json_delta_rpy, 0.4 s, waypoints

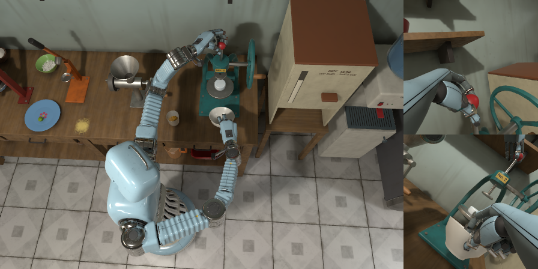R 382 407 170, -8 35 -93, -14 92 36, 0, tips 16 82 125, 26 95 127, 6 96 126, -9 65 58, -22 62 51. L 359 635 509, 56 3 -83, -35 -89 -28, 33, tips 16 -64 127, 25 -114 128, 6 -113 128, -11 -108 122, -27 -111 106. Camera 366 -231 1571, -6 38 -92, 100 6 -4

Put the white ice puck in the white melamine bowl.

{"right": {"position": {"x": -0.1, "y": 1.2, "z": 0.1}, "thumb": {"thumb_x": 2.2, "thumb_y": 17.1, "thumb_z": -8.0}, "index": {"index_x": -2.2, "index_y": -8.5, "index_z": -3.3}, "middle": {"middle_x": -0.4, "middle_y": -9.8, "middle_z": -4.2}, "ring": {"ring_x": -0.2, "ring_y": 0.3, "ring_z": 0.0}, "little": {"little_x": 0.5, "little_y": 0.0, "little_z": -0.2}}, "left": {"position": {"x": 0.9, "y": 2.9, "z": -1.3}, "rotation": {"roll": -0.4, "pitch": -0.1, "yaw": -0.3}, "grip": 0.57, "thumb": {"thumb_x": 0.1, "thumb_y": 19.9, "thumb_z": 0.4}, "index": {"index_x": 0.1, "index_y": -19.9, "index_z": -0.4}, "middle": {"middle_x": 0.0, "middle_y": -18.0, "middle_z": 0.1}, "ring": {"ring_x": 0.0, "ring_y": -18.5, "ring_z": 0.5}, "little": {"little_x": 0.0, "little_y": -20.0, "little_z": -0.5}}}
